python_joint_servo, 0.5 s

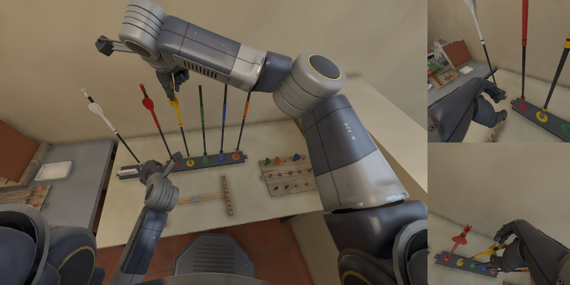R joints -14 101 -79 63 58 -95 72, 526 147 477, 0 1 -100, 100 1 0, 31, tips 14 24 124, 24 70 126, 6 69 125, -10 41 65, -22 40 59. L joints -1 -20 -19 125 -47 -74 90, 386 214 217, 45 -10 -89, -42 -90 -11, 22, tips 16 -28 125, 24 -66 125, 7 -65 126, -10 -40 66, -21 -39 60. Torso joints 638. Base. Camera 107 3 790, 59 2 -81, 4 -100 0
right.servo_j([-0.237, 1.758, -1.373, 1.107, 1.019, -1.650, 1.257])
right.gripper.move(0.031)
right.move_thumb(0.014, 0.024, 0.124)
right.move_index(0.024, 0.070, 0.126)
right.move_middle(0.006, 0.069, 0.125)
right.move_ring(-0.010, 0.041, 0.065)
right.move_little(-0.022, 0.040, 0.059)
left.servo_j([-0.015, -0.357, -0.326, 2.177, -0.815, -1.291, 1.563])
left.gripper.move(0.022)
left.move_thumb(0.016, -0.028, 0.125)
left.move_index(0.024, -0.066, 0.125)
left.move_middle(0.007, -0.065, 0.126)
left.move_ring(-0.010, -0.040, 0.066)
left.move_little(-0.021, -0.039, 0.060)
torso.move(0.638)
base.move(0.000, 0.000, 0.000)

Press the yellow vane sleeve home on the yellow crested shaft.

right.servo_j([-0.249, 1.750, -1.379, 1.105, 1.009, -1.666, 1.288])
right.gripper.move(0.013)
right.move_thumb(0.015, 0.036, 0.124)
right.move_index(0.024, 0.058, 0.126)
right.move_middle(0.006, 0.057, 0.125)
right.move_ring(-0.010, 0.040, 0.066)
right.move_little(-0.021, 0.039, 0.059)
left.gripper.move(0.023)
left.move_middle(0.006, -0.066, 0.126)
left.move_little(-0.021, -0.039, 0.059)
